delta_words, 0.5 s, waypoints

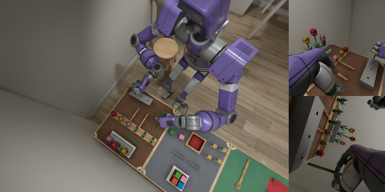R -123 858 345, -96 28 1, -2 -2 -100, 0, tips 18 36 106, 20 53 108, 6 44 67, -10 41 60. L 71 832 153, -18 87 47, 93 0 36, 20, tips 15 -22 125, 15 -71 125, 6 -44 75, -10 -40 66. Base. Camera 998, -4 95 32, 100 4 0

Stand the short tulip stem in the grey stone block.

R right 1 down 10 tipnear 1 tipright 7t500503499i500498498m500500500r500500500 L left 1t500500500i500500500m500500500r500500500 B500500500
